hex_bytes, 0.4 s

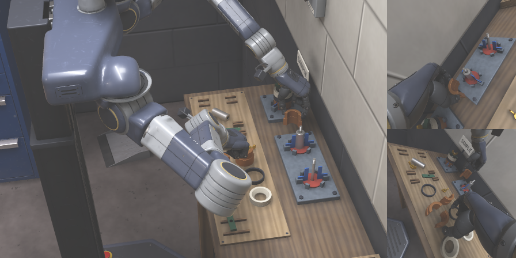R 39 1219 1310, -5 100 6, 74 0 68, 36, tips 15 12 124, 14 82 126, 7 44 74, -10 40 66, -21 39 59. L 243 1204 1487, -1 100 -4, -94 0 34, 23, tips 15 -20 124, 14 -71 125, 7 -45 63, -10 -43 56, -22 -42 51. Base. Camera 1299, -3 64 76, 100 5 0

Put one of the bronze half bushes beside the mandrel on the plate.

800803801800800800A0780080080080080080080080080080080080080080080094071588F82C7F033BEB0800800800800800800800800800800800800800800800800800800
